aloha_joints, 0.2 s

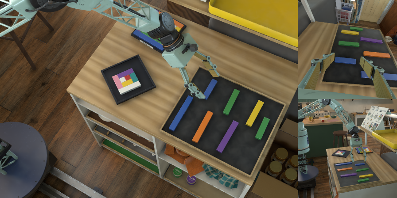R joints 45 64 76 106 -31 -70, 683 -887 841, -4 -66 -75, -100 4 2, 111. Torso joints 151. Base. Camera -67 -1173 2293, 35 29 -89, 51 -86 -8
[0.784, 1.113, 1.330, 1.853, -0.540, -1.225, 0.63, 0.151, 0.000, 0.000, 0.000]

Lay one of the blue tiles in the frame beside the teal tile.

[0.793, 1.134, 1.329, 1.758, -0.503, -1.151, 0.63, 0.151, 0.000, 0.000, 0.000]
